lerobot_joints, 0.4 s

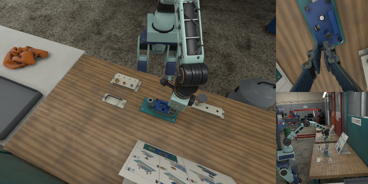R joints 6 46 11 74 -8 63 -59, 625 17 90, -3 2 -100, -91 41 3, 8. Torso joints 368. Base. Camera 888 -139 681, -52 -1 -85, -4 100 1
{"j1.pos": 5.5, "j2.pos": 46.0, "j3.pos": 11.3, "j4.pos": 73.6, "j5.pos": -7.9, "j6.pos": 62.8, "j7.pos": -59.4, "grip.pos": 6, "t1.pos": 367.6, "forward.pos": 0.0, "left.pos": 0.0, "turn_left.pos": 0.0}

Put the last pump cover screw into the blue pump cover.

{"j1.pos": 5.5, "j2.pos": 46.8, "j3.pos": 11.2, "j4.pos": 74.1, "j5.pos": -8.1, "j6.pos": 61.6, "j7.pos": -59.3, "grip.pos": 0, "t1.pos": 367.6, "forward.pos": 0.0, "left.pos": 0.0, "turn_left.pos": 0.0}
